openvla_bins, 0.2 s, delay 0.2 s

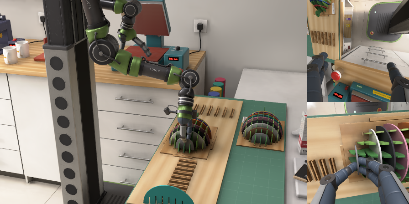R 126 145 1625, 4 87 49, 28 -48 83, 0, tips 0 -8 145, 12 7 146, -12 7 147. L -91 -222 2005, 31 90 30, -90 19 38, 126, tips 0 75 145, 12 -74 147, -12 -74 147. Base. Camera 859, -2 -92 -40

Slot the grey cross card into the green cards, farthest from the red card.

128 123 126 128 128 128 15 128 125 128 128 131 128 128 131 128 128 128 128 128 128 128 255 128 128 128 128 128 128 128 128 128 128 128 128
